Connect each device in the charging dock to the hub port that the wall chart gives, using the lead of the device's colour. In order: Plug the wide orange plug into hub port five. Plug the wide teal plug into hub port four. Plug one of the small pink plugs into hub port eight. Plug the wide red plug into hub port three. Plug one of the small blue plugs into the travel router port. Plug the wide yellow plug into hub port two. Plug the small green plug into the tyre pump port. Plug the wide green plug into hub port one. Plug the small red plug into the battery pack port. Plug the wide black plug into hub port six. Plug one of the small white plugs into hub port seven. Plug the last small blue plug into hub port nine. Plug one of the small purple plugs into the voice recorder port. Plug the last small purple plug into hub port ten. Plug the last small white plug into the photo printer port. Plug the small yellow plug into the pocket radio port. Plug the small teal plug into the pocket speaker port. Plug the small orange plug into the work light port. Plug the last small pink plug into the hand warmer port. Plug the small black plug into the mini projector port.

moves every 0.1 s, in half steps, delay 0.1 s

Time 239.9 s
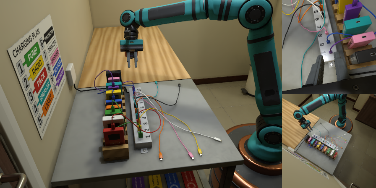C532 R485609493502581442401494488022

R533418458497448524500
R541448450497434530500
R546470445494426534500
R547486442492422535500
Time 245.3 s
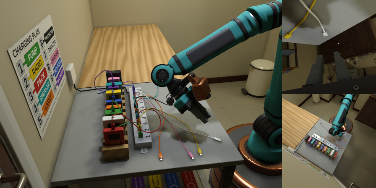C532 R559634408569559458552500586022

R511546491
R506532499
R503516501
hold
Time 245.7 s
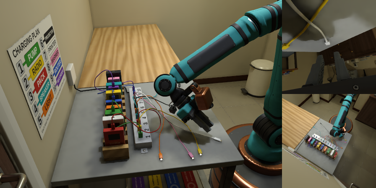C532 R560640406570558458552500586022

hold
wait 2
R508504498
R515510491
R527520483
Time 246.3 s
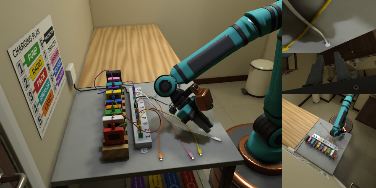C532 R560641406569559458552500586022

R534530479
R534536482
R527536486
R516530492
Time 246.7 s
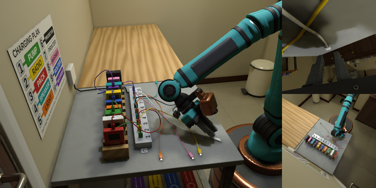C532 R565646403569559458552500586022

R509520495
R503512498
hold
hold
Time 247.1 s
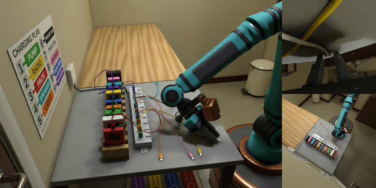C532 R566649402569558458552500586022

R503502501501500502478
hold
hold
hold
hold
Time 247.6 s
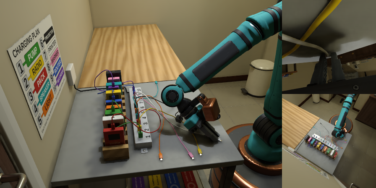C532 R566649403569559458552500586011

hold
R502494499
R500482500
R492462498505500501500
R480440498512502504500
R457418495523504507500
R434402495533508513500
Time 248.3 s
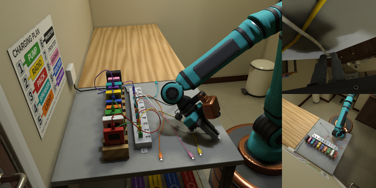C532 R564644402568561460552497585011

R409392493545512517500
R391390493554516522500
R376394490560518525500
R371396490564520528500
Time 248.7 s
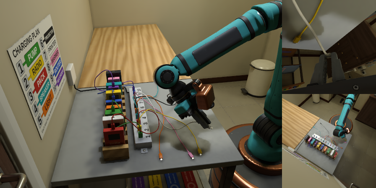C532 R553630401562573471557484581011

R364400490564522532500
R362400490565524534500
R360400491562526538500
R360400491562528539500
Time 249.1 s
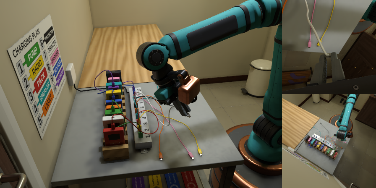C532 R529612400545589496571468563011

R359402492561528543500
R357406491561528546500
R351420491561528549500
R345436491560530553500
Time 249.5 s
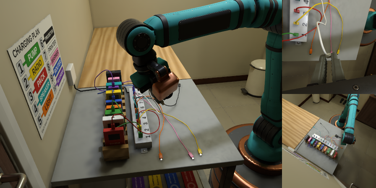C532 R507597398525595520586468540011

R343460492558530557500
R348484493555528557500
R372516493546522552500
R397546495536516542500
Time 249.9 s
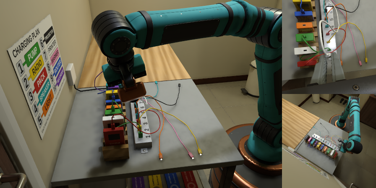C532 R483591396504588546598486517011

R434570498524508528500
R464584501514504516500
R486582502
R498572502
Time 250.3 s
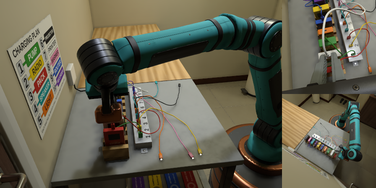C532 R472602396494581558599499511011

R502550502
R502532502
R502516502
hold
